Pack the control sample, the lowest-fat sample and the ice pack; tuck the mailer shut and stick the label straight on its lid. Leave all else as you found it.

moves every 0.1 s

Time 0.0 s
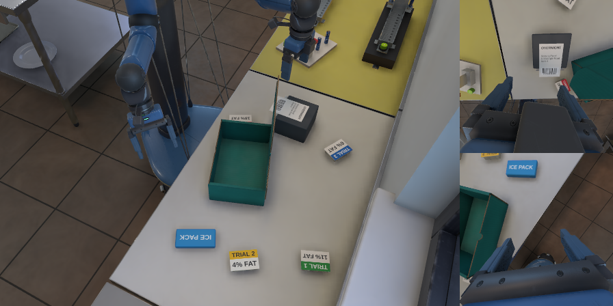C554 R444736426523590463406510467094e427697526 L547715491500600500438500422094e516681560

hold
L499501504499497501500
L499504509497492501500
L498506516494486502500
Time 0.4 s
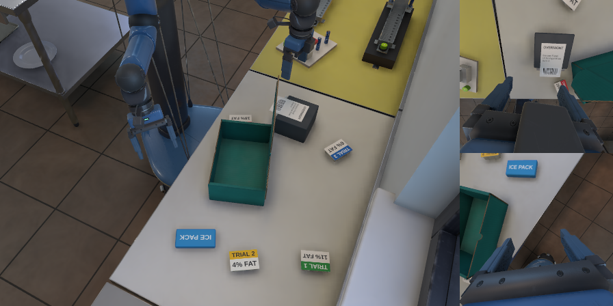C554 R444736426523590463406510467094e427697526 L547717494499600497445497417094e515683563

L496508523492480503500
L496510529491475504500
L496510532490472505500
L495509534490471506500
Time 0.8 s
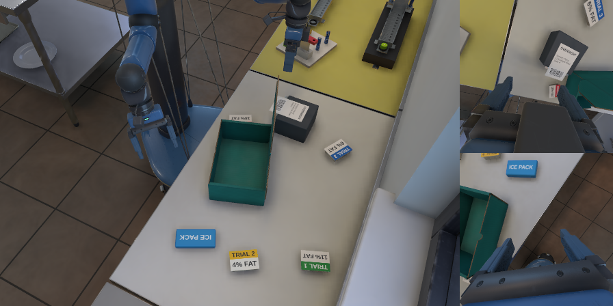C554 R444736426523590463406510467094e427697526 L545721507497598481482481404094e510691580

L495509536490470506500
L495509536490470505500
L495508536490470505500
L496508536490470506500
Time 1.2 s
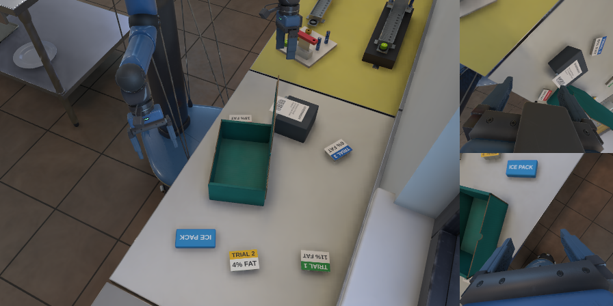C554 R444736426523590463406510467094e427697526 L543724523501594465529466410094e499696601

L496508536490470506500
L496507535490471505500
L497506532491474505500
L498505526493479504500
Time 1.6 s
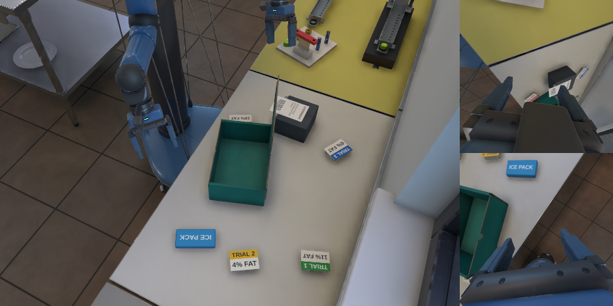C554 R444736426523590463406510467094e427697526 L541727538511588454565459436094e483695619

L498504519495485503500
L499503511497491502500
L500502504499496500500
hold
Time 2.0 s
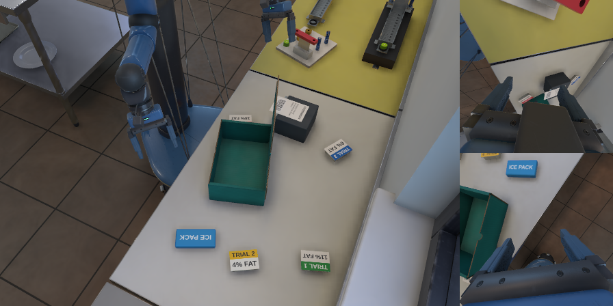C554 R444736426523590463406510467094e427697526 L541728542515586452573457446094e476693625

hold
hold
hold
B500499501
B499496502
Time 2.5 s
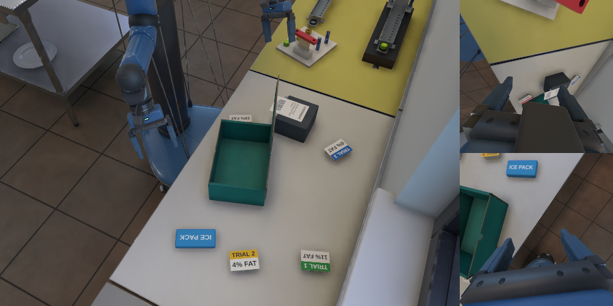C554 R444736426523590463406510467094e427697526 L541728542515586452573457446094e476693625

B499491504
B498487507
L499499499 B497483509
B496479511
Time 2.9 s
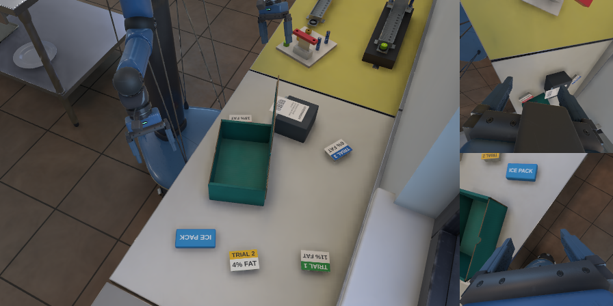C554 R443736422524590464407510465094e424697522 L537728540516586452574458448094e471693622

L499499500500499500500 B496474513
B496471515
L499500499 B496468517
B495465519
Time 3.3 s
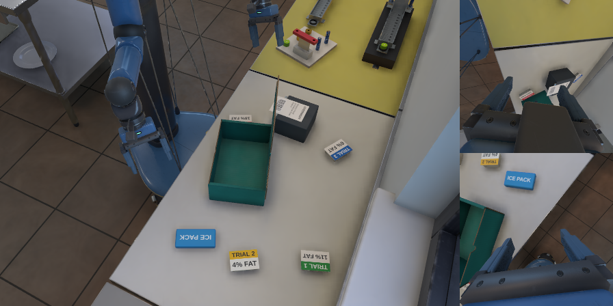C554 R441736412525590465409510460094e418697512 L529728535519586453577457452094e459693614

B495462520
B495459522
B494456523
B493454524
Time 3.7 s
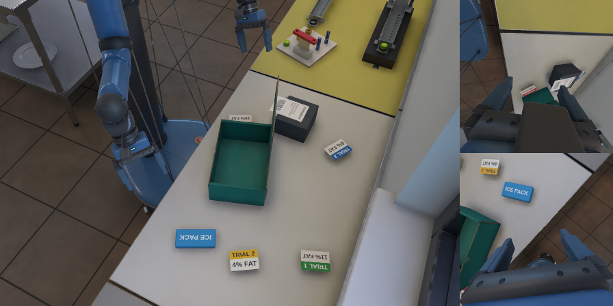C554 R439736399528590467412510454094e409697498 L518728528522586455580458458094e444693602

B493452525
B494450527
B493449527
B493448527
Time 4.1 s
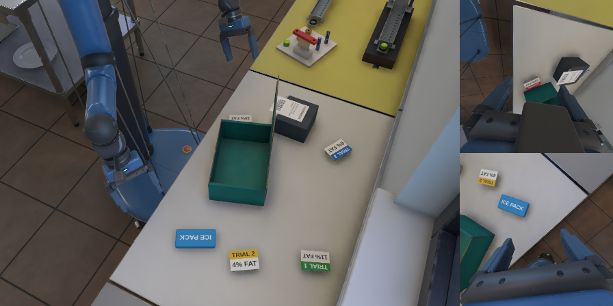C554 R437736383530590469416510447094e400697479 L506728518526586457583458464094e426693586

B493447528
B493446528
B493447528
B493448528
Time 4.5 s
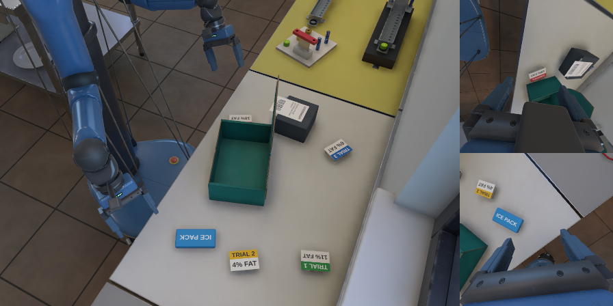C554 R437736366533590472421510440094e391697459 L493728506529586459586457472094e408693567

B493448527
B493449526
B494450526
B494452526
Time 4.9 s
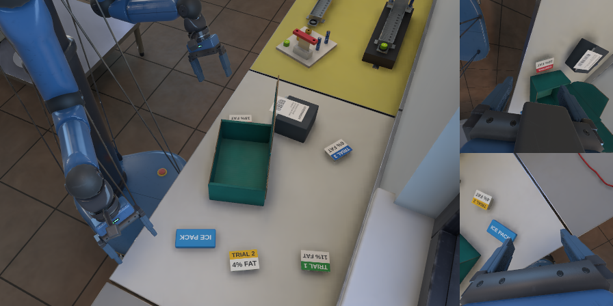C554 R438736352535590475425510434094e385697438 L484728496532586461588457478094e393693548

B494455525
B494457523
B494459521
B494462520
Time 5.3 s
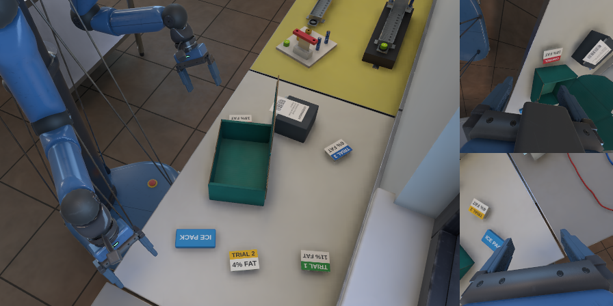C554 R441736336537590477431510429094e381697420 L475728483535586464589458485094e381693530

B495466518
B495469517
B496472515
B497476513
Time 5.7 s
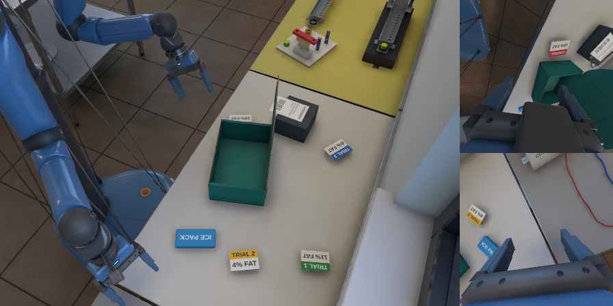C554 R443736328538590479434510425094e379697407 L470728476537586466590457489094e373693517

B497480510
B497484508
B498488507
B499492505
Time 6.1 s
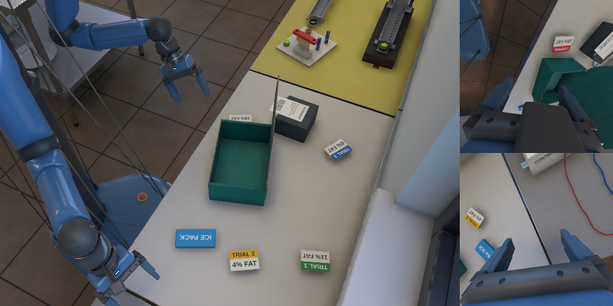C554 R444736322538590480436511424094e379697400 L468728472538586467590458492094e369693510

B499496502
hold
hold
R500499501
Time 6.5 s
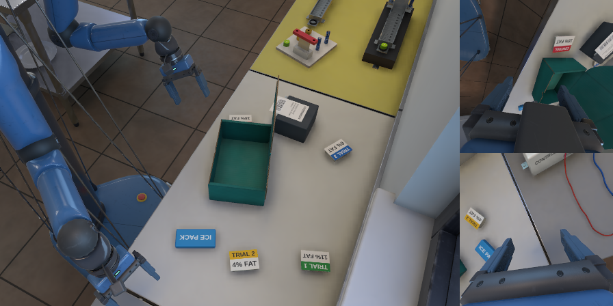C554 R444736322538590480437510423094e378697399 L467728472538586467590458492094e369693509

hold
hold
hold
hold
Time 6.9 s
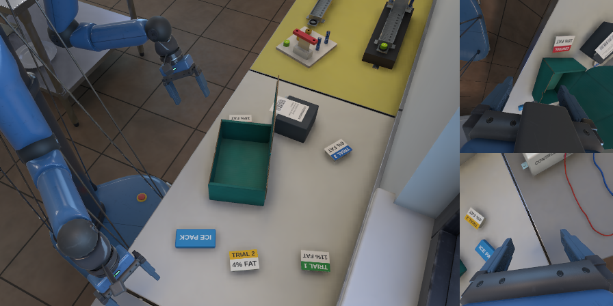C554 R444736322538590480436510423094e378697399 L467728471538586467590458492094e369693509

hold
hold
hold
L501500500
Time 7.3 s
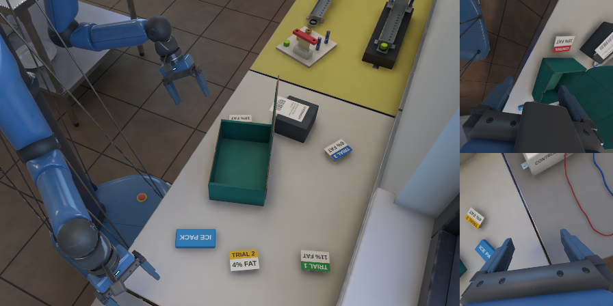C554 R444736322538590480437510423094e378697399 L467728472538586467590458492094e369693509

L507504501499500502500
L514508502499499505500
L522513503498499508500
L529517505497499510500
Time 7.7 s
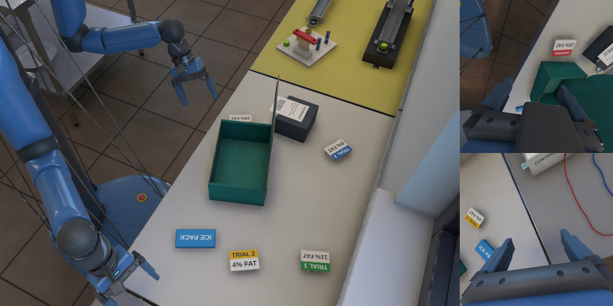C554 R444736322539590480437510423094e378697399 L475733473530589465594466494094e377695506

L535519506497499511500
L538520506497498512500
L538520507496498513500
L537520507496498513500
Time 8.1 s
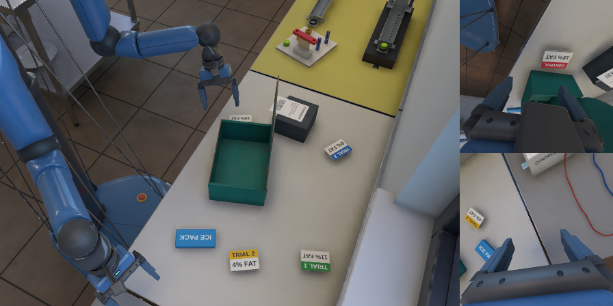C554 R444736322538590480437510423094e378697399 L492742476514591460599484498094e401696503

L535518507497499511500
L531516506498499510500
L523512504498499508500
L515507503499499505500
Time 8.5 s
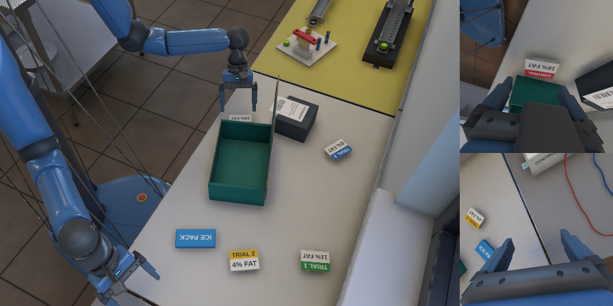C554 R445736322538590480436510423094e378697399 L504749478501590456600498500094e422692503

L508504502500499503500
hold
L500500500
hold
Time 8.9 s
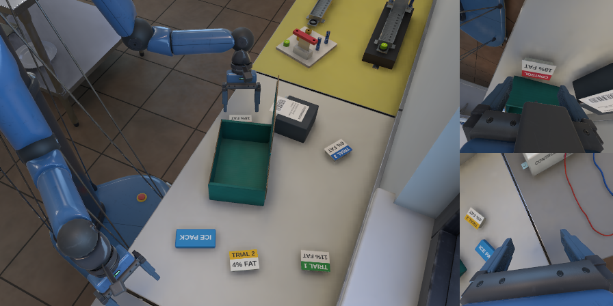C554 R444736322538590480437510423094e378697399 L505749478500590457600500500094e426691503

hold
L500509498499500500495
L499518496
L499521495
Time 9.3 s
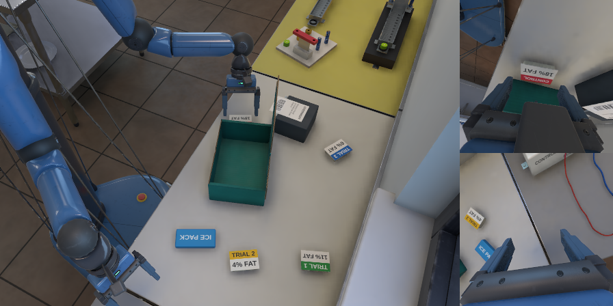C554 R444736322538590480436510423094e378697399 L505755477500590456600500500090e426691503

L499521496
L500519498500500499495
L500515499
L500509500500500500495
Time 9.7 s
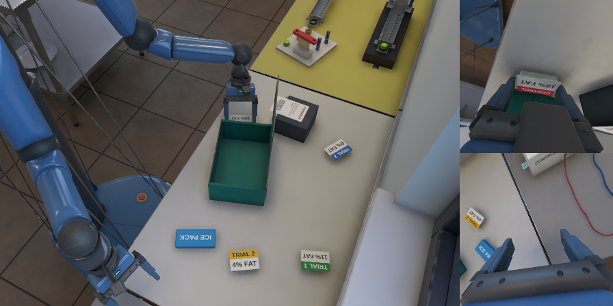C554 R444736322538590480437510423094e378697399 L505762476500590456600500500079e427691503

L500504501
L500501501500500500495
L500500500
L500500500500500500495
hold
L500498500
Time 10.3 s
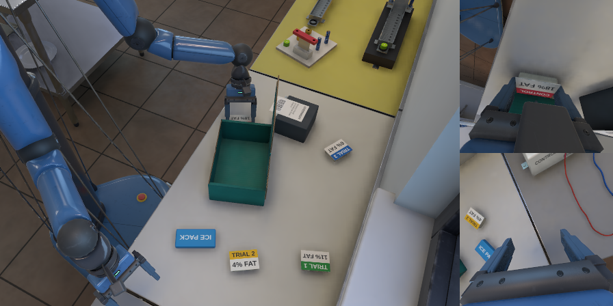C554 R444736322538590480437510423094e378697399 L505763476500590456600500500077e428690503

L500491500
L500481500
L501470500500501500500
L501461500500502501500
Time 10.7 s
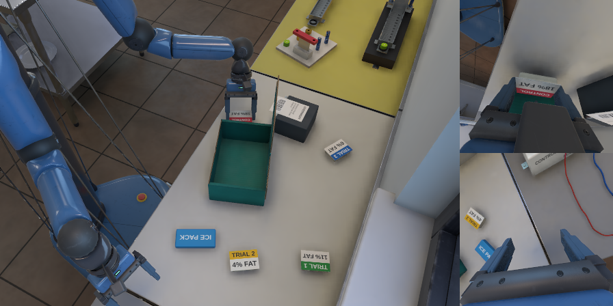C554 R444736322538590480436510423094e378697399 L506755476500590456600500500077e426691503

L501456496500503501500
L501456489500503501500
L500462478500503501500
L499471467499503500500
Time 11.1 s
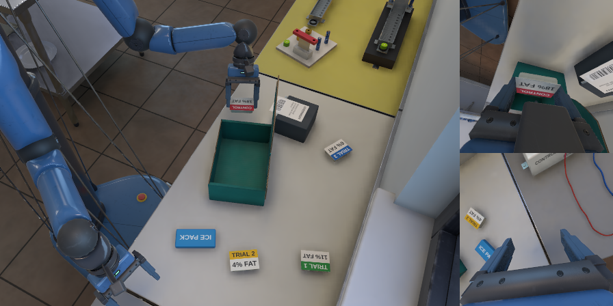C554 R444736322538590480436510423094e378697399 L506737471497590456600501495077e428690501

L497482458499503500500
L496491453500503500500
L495498451500503500500
L496502451499502499500
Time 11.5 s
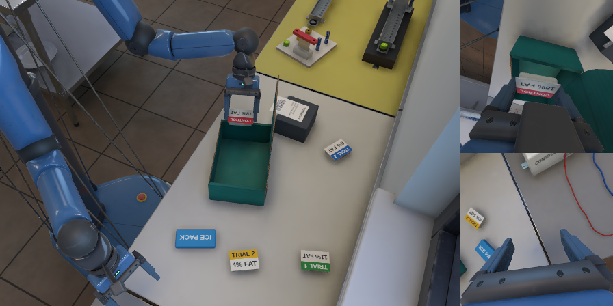C554 R444736322538590480436510423094e378697399 L505732454495590456600501491077e430689495

L496504451499502499500
L497505452500502500500
L499505455500502500500
L500505460
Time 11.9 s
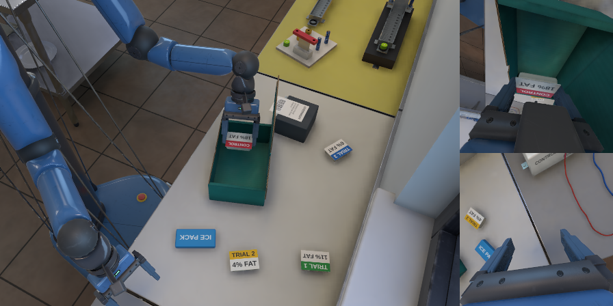C554 R444736322538590480436510423094e378697399 L503734430494590457599501488077e433686486

L502503470500501499500
L502501480
L501501490499501500500
L501500496
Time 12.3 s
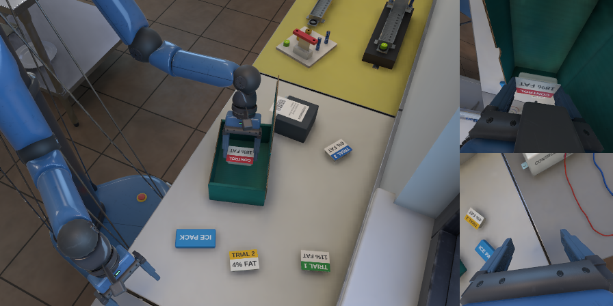C554 R444736322538590480436510423094e378697399 L504735420494590457599500487077e436684482

hold
hold
hold
L499507500
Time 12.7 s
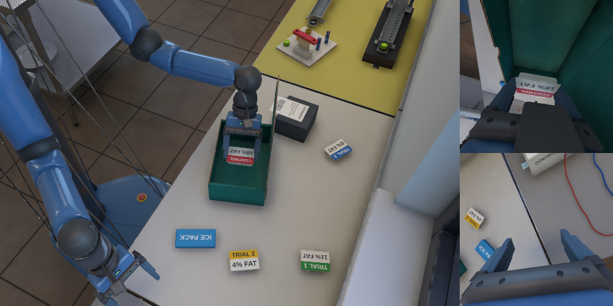C554 R444736322538590480437510423094e378697399 L504735419494590456599500486077e436683481

L499516499
L499524499
L500530499501499500500
L500534499
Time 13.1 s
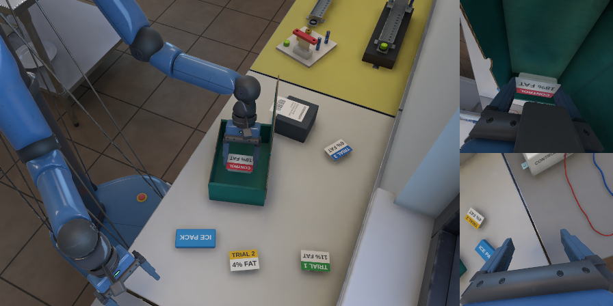C554 R444736322538590480436510423094e378697399 L504746419494590457599500486077e437683481

L500534498
L499529499500500499500
L499522500
L500516500
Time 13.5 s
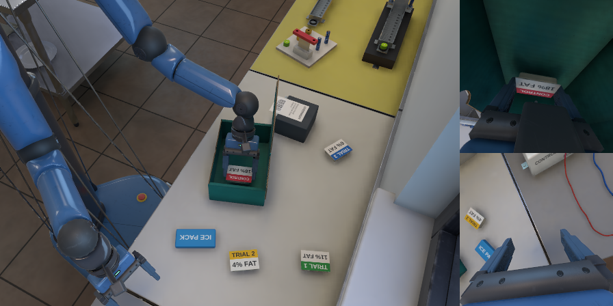C554 R444736322538590480436510423094e378697399 L504759418494590457599500487077e440681479

L500511500500500500512
L500506500
hold
hold
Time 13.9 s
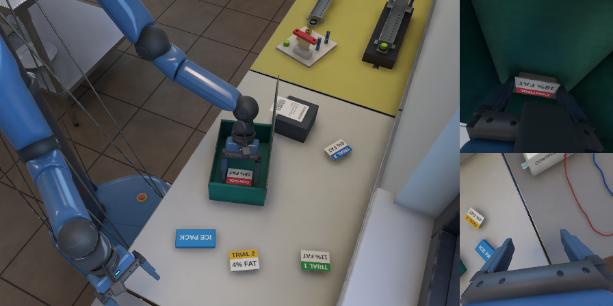C554 R444736322538590480436510423094e378697399 L504762418494590457599500487089e442679478

hold
hold
hold
R508501504500497500500 L500490502
R517503508499494500500 L501480505500499499500
